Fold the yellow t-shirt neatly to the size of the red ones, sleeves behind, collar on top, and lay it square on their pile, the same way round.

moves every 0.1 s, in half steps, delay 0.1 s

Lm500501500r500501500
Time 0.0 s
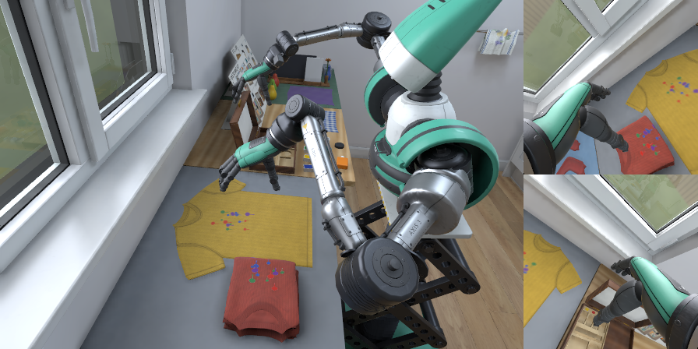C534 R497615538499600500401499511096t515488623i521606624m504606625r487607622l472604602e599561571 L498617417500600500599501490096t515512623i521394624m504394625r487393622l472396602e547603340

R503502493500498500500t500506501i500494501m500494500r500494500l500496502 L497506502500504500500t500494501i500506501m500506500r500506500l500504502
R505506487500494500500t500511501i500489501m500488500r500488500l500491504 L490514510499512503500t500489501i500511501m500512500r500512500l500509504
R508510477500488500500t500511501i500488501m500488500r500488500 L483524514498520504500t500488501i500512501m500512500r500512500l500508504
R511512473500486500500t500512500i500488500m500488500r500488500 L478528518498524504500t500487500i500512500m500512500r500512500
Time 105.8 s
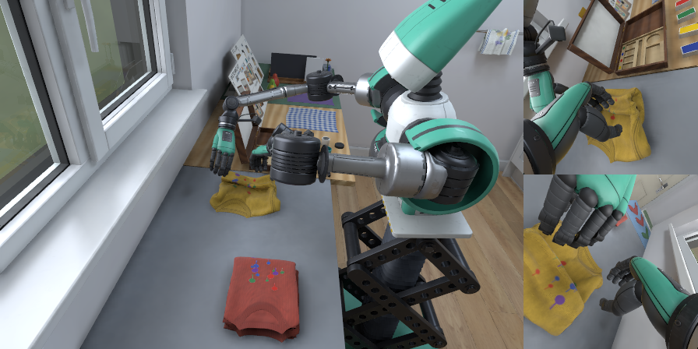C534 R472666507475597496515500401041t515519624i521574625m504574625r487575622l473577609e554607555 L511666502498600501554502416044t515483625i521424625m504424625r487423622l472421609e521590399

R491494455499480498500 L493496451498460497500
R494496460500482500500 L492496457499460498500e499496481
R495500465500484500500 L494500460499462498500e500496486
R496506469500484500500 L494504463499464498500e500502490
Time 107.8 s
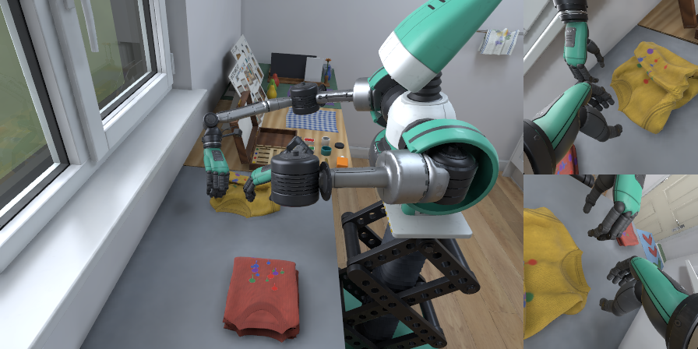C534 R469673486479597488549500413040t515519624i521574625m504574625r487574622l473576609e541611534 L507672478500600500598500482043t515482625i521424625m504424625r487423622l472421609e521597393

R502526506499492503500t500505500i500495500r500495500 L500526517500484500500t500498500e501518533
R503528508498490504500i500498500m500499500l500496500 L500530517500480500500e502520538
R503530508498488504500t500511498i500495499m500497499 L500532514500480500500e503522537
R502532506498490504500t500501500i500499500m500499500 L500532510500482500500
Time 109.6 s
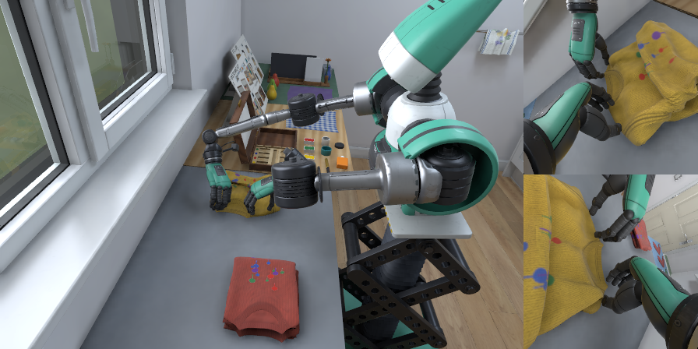C534 R469688488476596483560501420029t515525624i521569626m504569625r487569622l473571609e540618526 L507688482501600500600499503040t515480625i521426625m504425625r487425622l472423609e522607404

R499504498 L500506500
R499504498 L500506500
R499504498 L500506500
R499506498 L500506500
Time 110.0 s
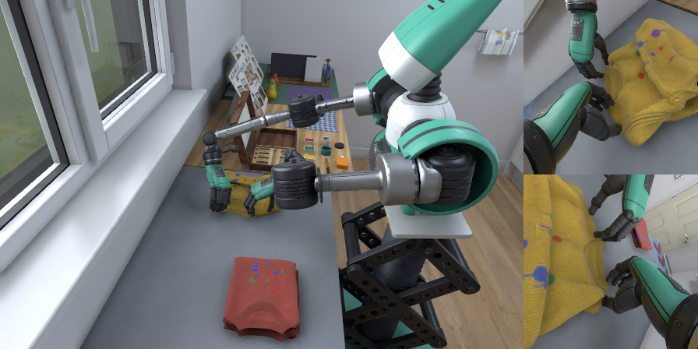C534 R469689488476596483560501420029t515525624i521569626m504569625r487569622l473571609e540618525 L507690482501600500600499503040t515480625i521426625m504425625r487425622l472423609e523608405

R499506498 L502506499
R499506498 L502506499
R499506498 L502506499
L500506500
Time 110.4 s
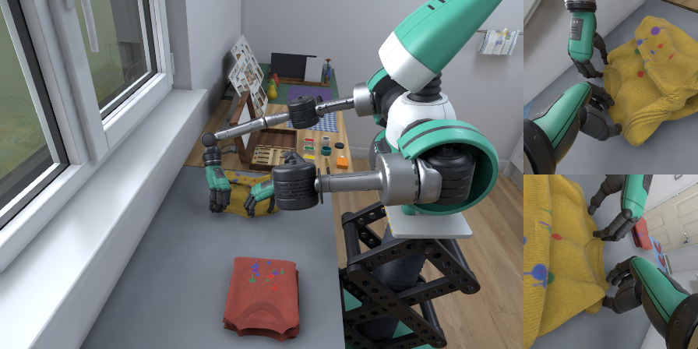C534 R468690488476596483560501420028t515525624i521568625m504569625r487569622l473571609e540618523 L507691482501600500600499502040t515480625i521426625m504425625r487425622l472423609e523609405

R500506500 L500508500
R498506501500500500500 L500508500
hold
hold
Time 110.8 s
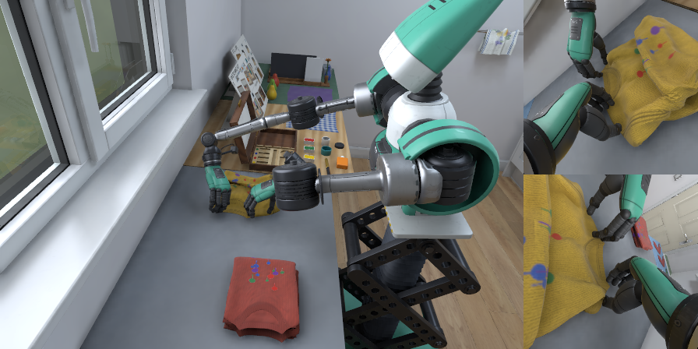C534 R468690488476596482560500420028t515525624i521568625m504569625r487569622l473571609e539618522 L507691482500600500600500503039t515480625i521426625m504426625r487425622l472423609e523609405

hold
Ri501502500
hold
Lt500501499
hold
R498500501500500500500 Li501499500
R501492502i500502501
R502486503 Lt500500501
R507488507i499500500 Lt500498500i500501500r500505500l500505500
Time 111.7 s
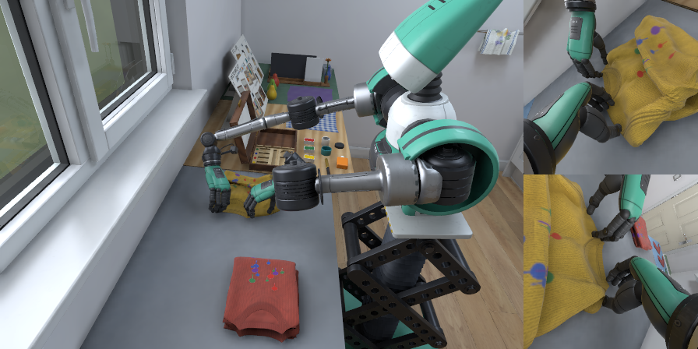C534 R468689488476596482560500420029t515525624i521570626m504569625r487569622l473571609e540618524 L506691482500600500600500503040t515481624i521426625m504426625r487425622l472423609e523609405

R510494510i500499500 Lt500493500i500503500m500501500r500506500l500506500
R510504510 Lt500492499i500504500m500502500
R506508508i500499500 Lt500495499r500503500l500503500
Lt500498500m500502500r500503500l500503500
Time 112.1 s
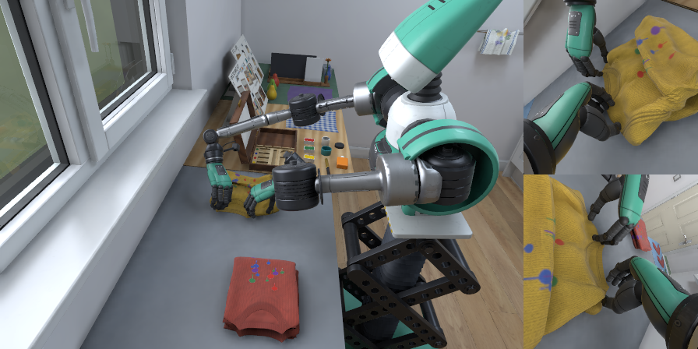C534 R470689489476595482560500420029t515525624i521569626m504569625r487569622l473571609e541618528 L506691482500600500600500503032t515475624i521428625m504428625r487430622l472429609e523609405

Lt500501500
R500500500 Lr500502500l500502500
Lt500502500r500502500l500502500
Lt500502501
R500502500 Li500500501
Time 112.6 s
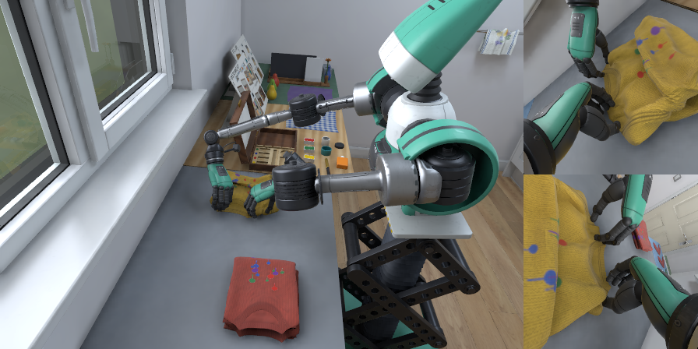C534 R470689490476595482560500420029t515525624i521569626m504569625r487569622l473571609e541619528 L506691483500600500600500503032t515476624i521429625m504429625r487434622l472432609e523609405

R497506499
R497506499
R499506498 Li500501500m500501501r500501500l500501500
R499506498
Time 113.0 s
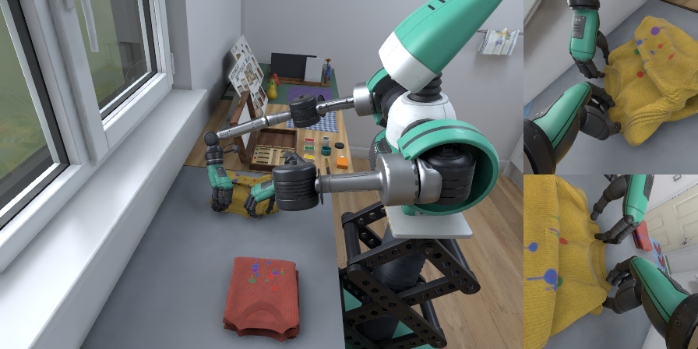C534 R470690489476595482560500420029t515525624i521569625m504569625r487569622l473571609e541619527 L506691483500600500600500503033t515477624i521429625m504429625r488435622l472433609e523609405

R499508498 Lm500502500
L502506499499500498500
R498506501 Li500501500r500501500
hold
Rt500499500 Ll500501500
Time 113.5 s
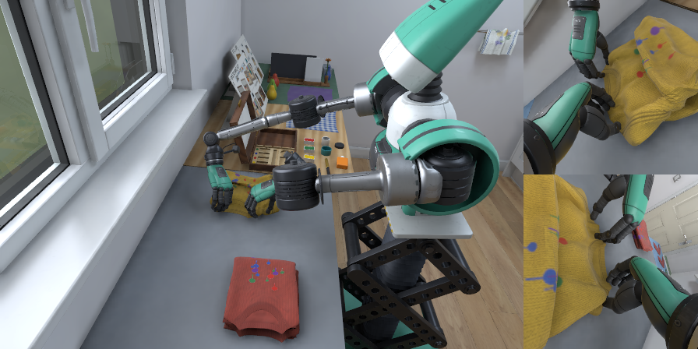C534 R470690489476595482560500420029t515525624i521568625m504569625r487569622l473571609e541619526 L506691483500600500600500503032t515477624i521430625m504431625r488436622l472434609e523609405

Ri500501500 Li500501500
Lt500499500
hold
Ri500502501
Rt500503500i500500501m500498500r500497500l500498500 Lt500497500i500503500m500501500
Rt500505500i500497500m500496500r500495500l500495500 Lt501486497i500508498m500504499
Ri500495500r500495500 Lt502474492i499515496m500508498
R498508501t500505500m500496500r500495500l500495500 L502508499t503468487i499519495m500511497r500502500l500502500
Rt500504500i500495500m500496500r500495500l500495500 Li499515496r500503500l500503500
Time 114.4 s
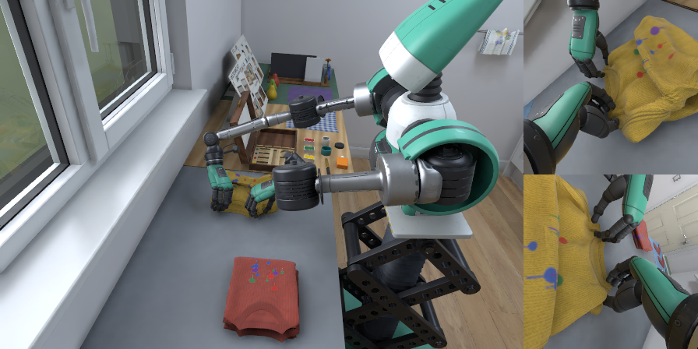C534 R470690489476595482560500420022t515529624i521567625m504566625r487565622l473567610e541619526 L506691482500600500600500503006t516459620i520440623m504436624r488436622l472434609e523610405

Rt500504500i500495500m500496500r500495500l500494500 Li500513496m500507498r500504500l500504500
Rt500504500i500494500m500496500r500495500l500494500 Lt502484493i500514495m500507498r500504500l501504500
R498506504t500504500i500493499m500496500r500495500l500494500 Li500515495m500508498
R498508504t500504500i500492499m500496500r500495500l500494500 L500506500t502483493r500503500l500503500
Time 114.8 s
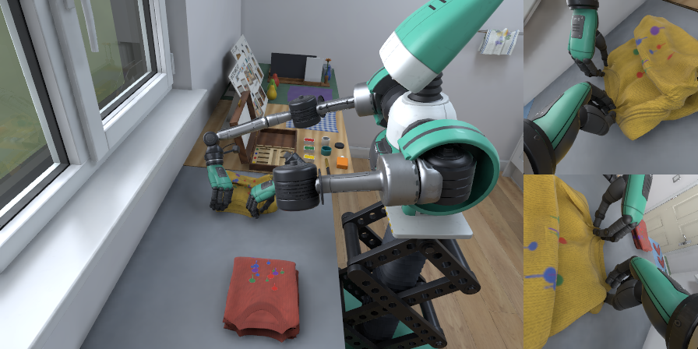C534 R470690489477595482560499420014t515534624i521564626m504561625r487558622l472560610e541619526 L507691482500600500600500503000t516455619i521440624m504439624r488441622l472439609e523610405

Rt500505500i500492499m500496500r500494500l500494500 Lt502482491i499516494m501509497r500503500l500503500
Rt500505500m500496500r500494500l500494500 Li499517494m501510497
Rt500505500i500492499m500496500r500494500l500494500 Lt502481491r500502500l500502500
Rt500505500i500492499m500495500r500494500
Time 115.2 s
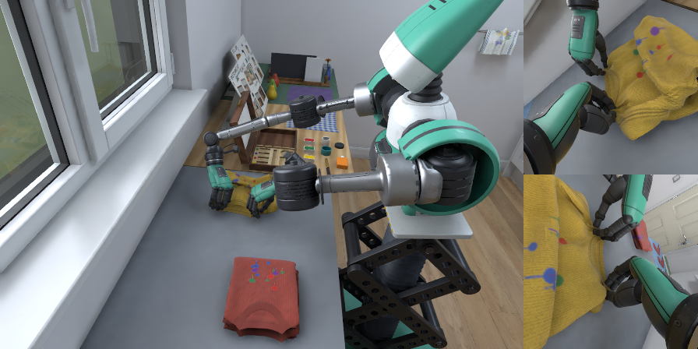C534 R470690489476595482560499420004t515539625i521560626m504556625r487551622l472553610e541619526 L507691482500600500600500503000t516455620i521441625m504440625r488444622l472442609e523609405

Rt500506500i500497499m500495500 Lt503480490i499518493m500511496r500502500l500502500
Rt500506500m500495500 Lt503479490i499519493l500502500
R496506505t500505499m500495500 Lt503479489r500502500
R498506504t500507497i500494498m500499499r500501500 L502506499m501511495l500501500
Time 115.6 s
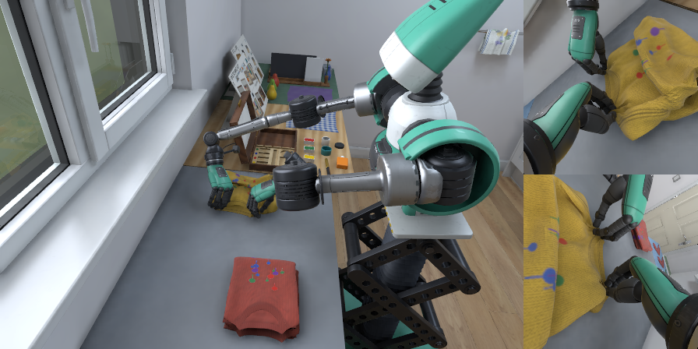C534 R470690489476595482560499420000t515543625i521559626m504551626r487547622l472549610e541619526 L506691483500600500600500502000t516455620i520441625m503440625r488446622l472444609e523609405

Rt502521492i499484496m500494497 Lt503478488i500520492m501512495r500502500l500501500
R498508504t504532485i499478492m501491495
Rt504532483i499478491m501489495 Ll500501500
Rt504531483i498477490m501490495r500499500 Lt503477488
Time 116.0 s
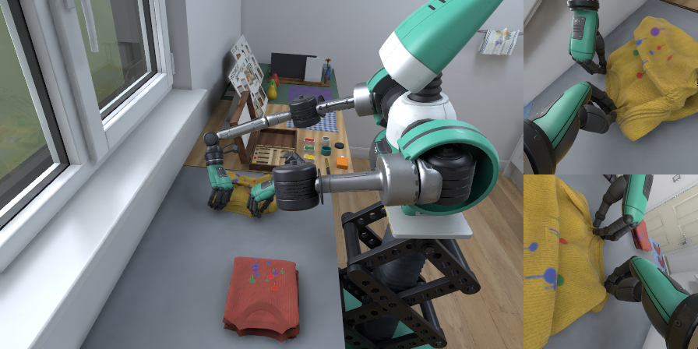C534 R470690489476595482560500420000t515551623i522557627m504549625r487548622l472549610e541619526 L506691482500600500600500503000t517455621i521441626m504441626r488448622l472445609e523609405

R499508503 Lm501512495
Ri498476490 Ll500501500
Rm502493496 Li498521492
R499508506 Lr500501500
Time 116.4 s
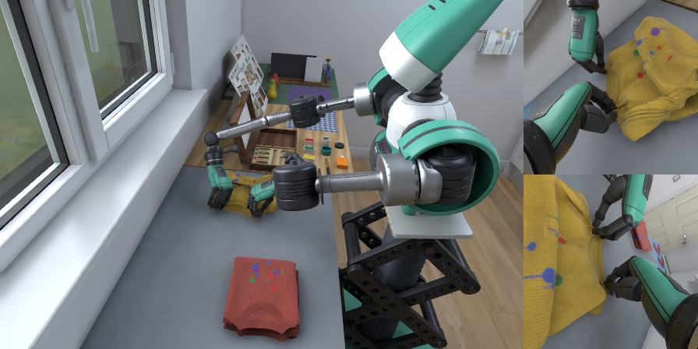C534 R470690489476595482560500420000t513556621i522556627m503546624r487547622l472549610e541619526 L506691482500600500600500503000t516455621i521441626m504441626r488448622l472447609e523609405

Rt506526485 Lm500513495
Rm502493496 Lt503475487i499521491l500501500
hold
Lr500501500
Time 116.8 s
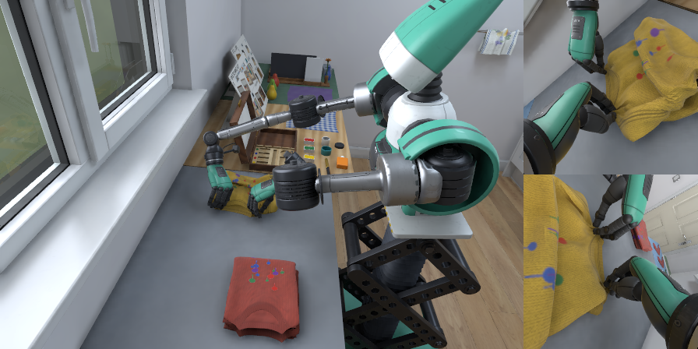C534 R470690489476595482560499420000t513558621i522555627m503546624r487547622l472549610e541619527 L506691483500600500600500502000t514455621i516442626m503442626r488449622l472447609e523609405

Ri497477490
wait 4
R498506504
hold
hold
hold
R498500504503502501500 L502498499
R499492506 L502490499500500500500
R498482504 L502480499
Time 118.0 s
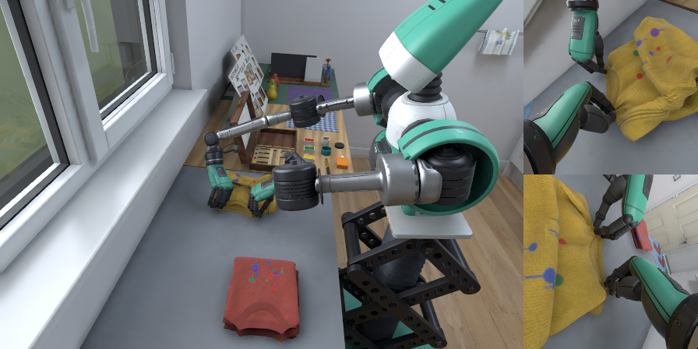C534 R470689490476596483559500419000t513558620i522554626m503545624r487547622l472549610e541619528 L507690482500600500600500502000t514455621i516441626m503443626r488450622l472448609e523609405

R499472503500504500500 L501470502499500503500i504522491m502512494
R499464503i497478490 L501462502501500504500
R501460504503504501500 L502456503
R501456504500504500500 L501454504501502504500e495472496
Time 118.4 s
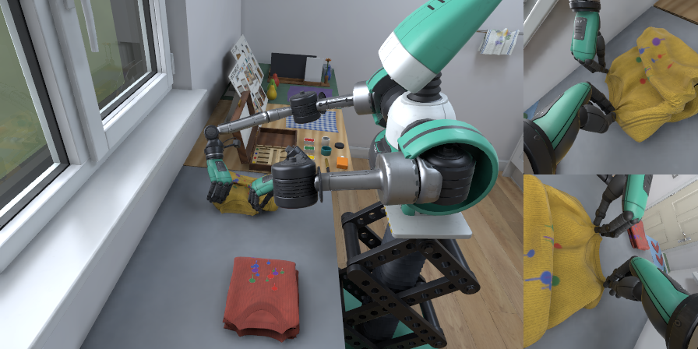C534 R470682490476596485557502418000t513558620i522554626m503545624r487547622l472549610e542616533 L507682483497600500600503502000t514456621i516441626m505443626r488450622l472448609e522606404

R499454506500506500500 L501450504501502504500e494470499
R500450507498508501500t506523486 L500446507502502506500e496470501
R501448509496508501500t502485504i499498499m501506502r500504500l500504500 L501446509499502506500
R501442512496508501500t501485503i499498500 L501444509500502507500
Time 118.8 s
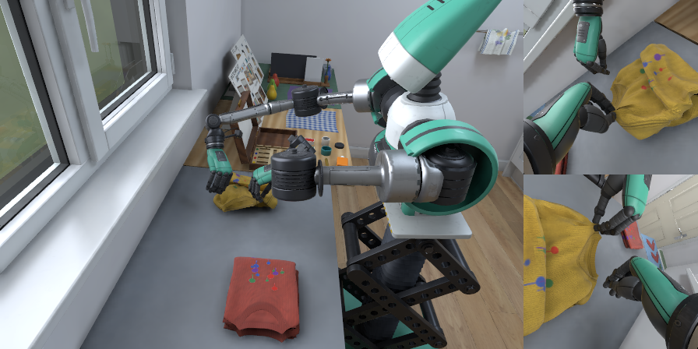C534 R470672492474595484553501415000t513557621i522554626m503545624r487547622l472550610e544613539 L507672484494600501600506501000t514455621i516441626m505443626r488450622l472448609e521600404

R501442512496508501500i500498500m501505502 L504442512500502507500
R501444512496508501500t500490502i500496499e510476529 L501444512500502507500
R502446510494508502500t499491502 L502446513499504506500
R501452509496506501500m499504502 L502454513501502504500e500474507
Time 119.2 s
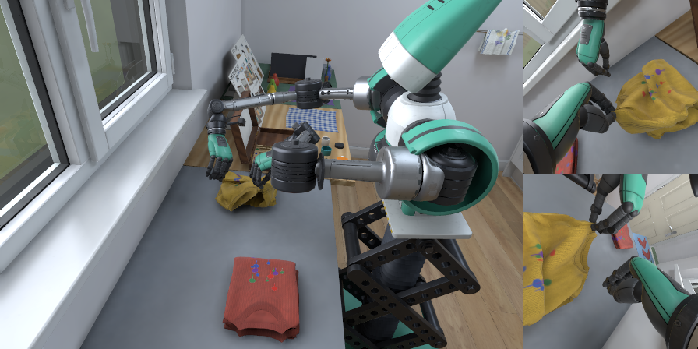C534 R470660494472594482548498412000t515553620i524554627m504545623r487550622l472553610e546609545 L507660487489599501599512498000t514455621i516441626m505443626r488450622l472448609e521595405

R501460509496506501500t498493501 L502460510501502504500e501476504
R499476506i500498499 L502476506e501486504
Rt498493501i500498500
Ri500499500
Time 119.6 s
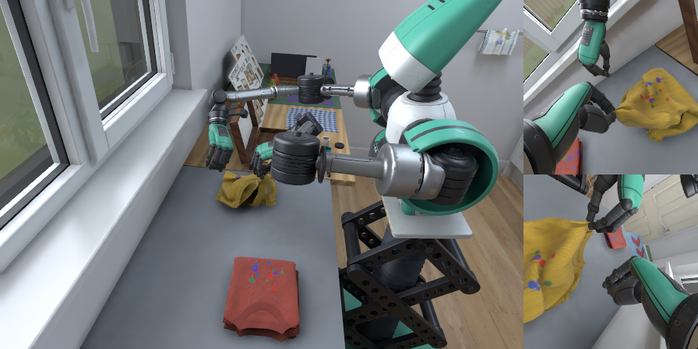C534 R470655495472594482546496411000t515551619i524552626m504545623r487550622l472553610e547607547 L507656488487599501599513498000t514455621i516441626m505443626r488450622l472448609e521592405

Rt497493501
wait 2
Ri501500500
Ri501501500
Rt496494501
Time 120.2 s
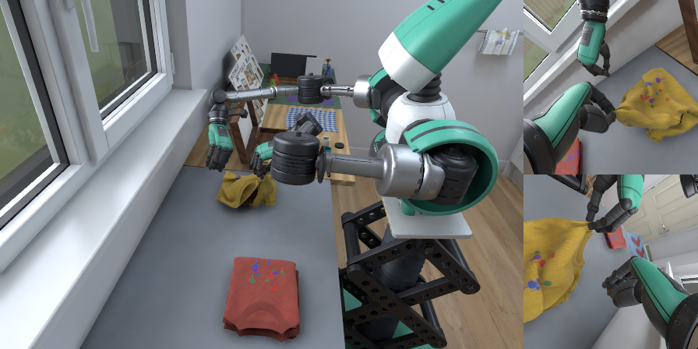C534 R470656495472594482546496411000t515550618i525552626m504544623r487550622l472553610e547607547 L507656488487599501599513498000t515455621i516441626m505443626r488450622l472448609e521592405

hold
Rt496494501m499506503
Rt496494501i501503501
hold
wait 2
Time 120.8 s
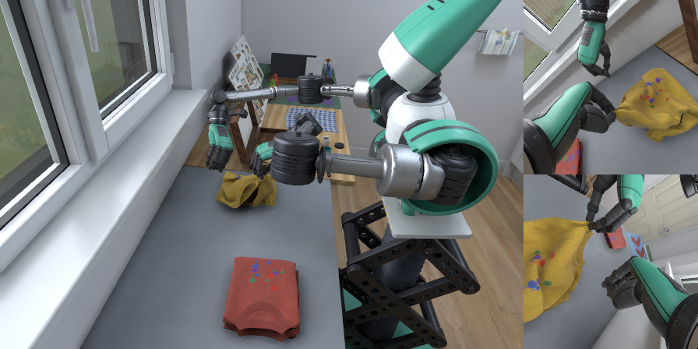C534 R470656495472594482546496411000t515548617i526554627m503547624r487550622l472553610e547607547 L507656488487599501599513498000t515455621i516441626m505443626r488450622l472448609e521592405

hold
Ri499499499
Rt496497501i498498499
Ri498498499m500501500
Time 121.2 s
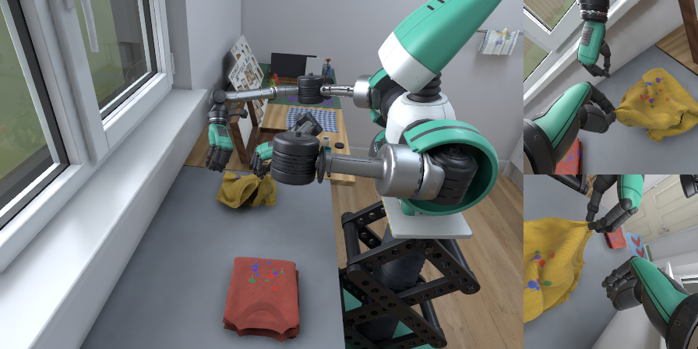C534 R470656495472594482546496411000t513544618i524552626m503550626r487550622l472553610e547607547 L507656488487599501599513498000t515455621i516441626m505443626r488450622l472448609e521592405

Rt497499501i498498500
Rt497486502i499500500m501500500
Rt498489502i499500500m500499500
Ri499500500
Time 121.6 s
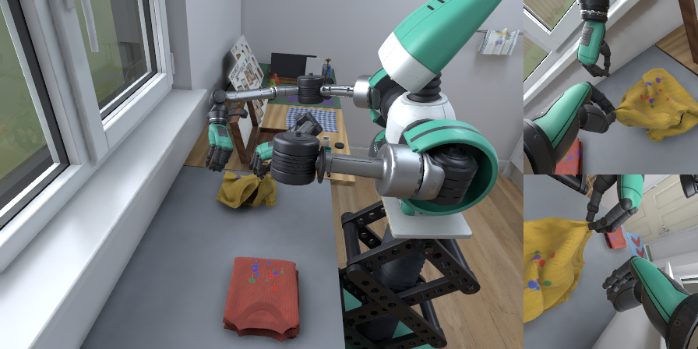C534 R470656495472594482546496411001t510535620i523551626m503550626r487550622l472553610e547607547 L507656488487599501599513498000t515455621i516441626m505443626r488450622l472448609e521592405

Rt501496501
Rt502498502i499499500
Rt502499502m501501500
Rt502501502
hold
Rt502502501
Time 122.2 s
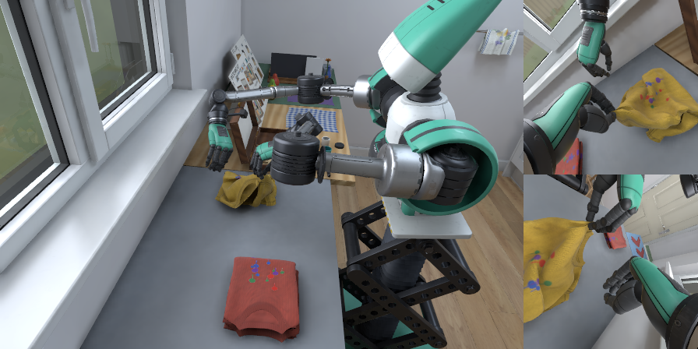C534 R470656495472594482546496411003t512533623i522551626m504551626r487550622l472553610e547607547 L507656488487599501599513498000t515455621i516441626m505443626r488450622l472448609e521592405

Rt502503501
hold
Rt501504501
Rt501504500
Rt501505500
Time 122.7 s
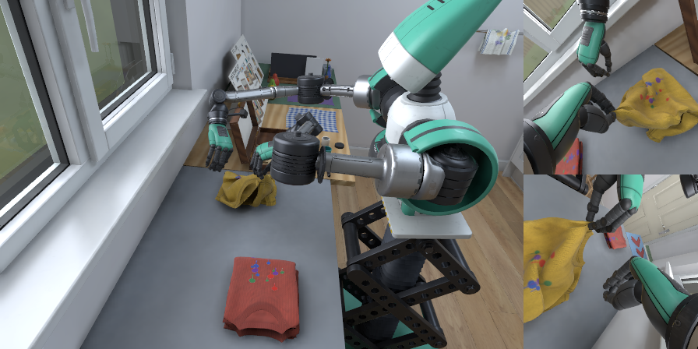C534 R470656495472594482546496411000t514536624i522551626m504551626r487550622l472553610e547607547 L507656488487599501599513498000t515455621i516441626m505443626r488450622l472448609e521592405

Rt501505500
Rt500504500
R501496504t500496500i500506500m500508500r500507500l500506500 L500492500
R499494513502498499500t500490500i500511500m500514500r501509499l500511500 L499480498
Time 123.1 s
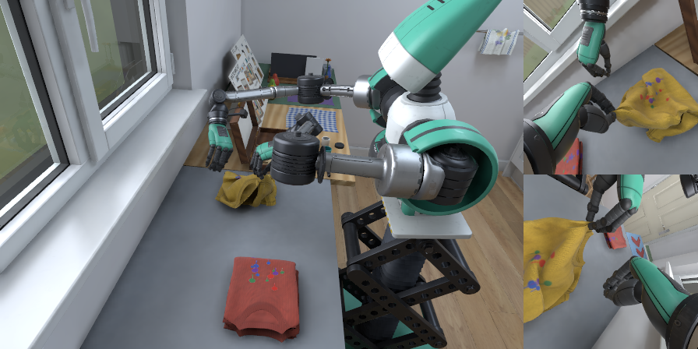C534 R470656495472594482546496411000t515540624i522552626m504551626r487551622l472553610e547607547 L507656488487599501599513498000t515455621i516441626m505443626r488450622l472448609e521592405

R498492521502496499500t500484500i500517500m500519501r501514500l500517500 L497468495501500502500
R498490526503494501500t500482500i500520499m500518500r500515500l501514500 L495462493499500503500
R499488527504494499500t500485500m500513499r500517500l500515500 L494458492
R499488527503494498500i500510499m500508499r499513500l500511499 L495456489
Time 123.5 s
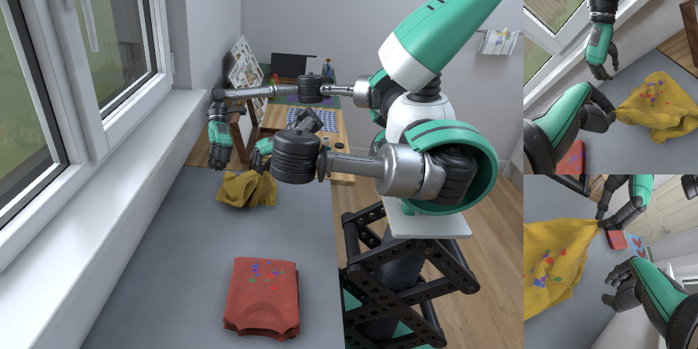C534 R470654500473595482549498413037t515521624i521572626m504574626r488570622l472573610e547606547 L506648487486599501599514498000t515455621i516441626m505443626r488450622l472448609e521589403

R499490527503494498500r500508500 L494456487501502502500e501470480
R501490529503492498500 L494454485e502470482
R501490529504492499500 L492452481499502503500
R502492528503492498500 L494452480499500503500
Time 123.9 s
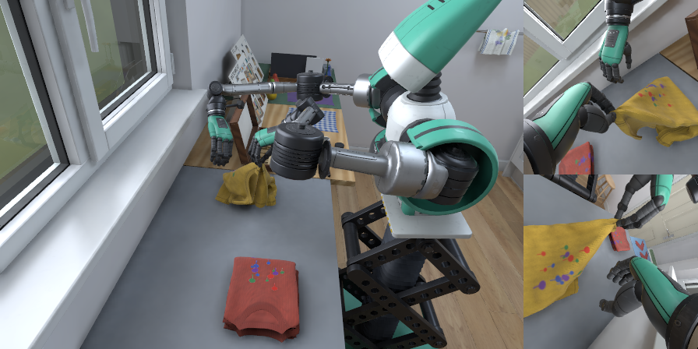C534 R470652506475595483554499416046t515517624i522577625m504577625r488578622l472580609e546604546 L505639484485599502599515497000t515455621i516441626m505443626r488450622l472448609e521583399

R502494528503492498500 L491452477499500503500
R501496526503490498500 L490452475499502503500
R504496524505490497500 L488450472499502503500
R508496522505488497500 L487448467
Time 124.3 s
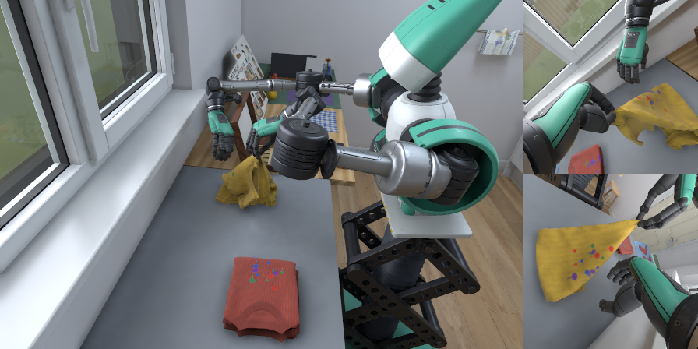C534 R470651511478596484559500419046t515516624i522577625m504577625r488578622l472580609e545602544 L503629479483598502598517496000t515455621i516441626m505443626r488450622l472448609e521579393

R510498522503488498500 L487446460501500504500e509472453
R513498523503486498500 L487446453
R516498520503486498500 L485448447499502503500
R520500515504484495500 L483452444499502503500
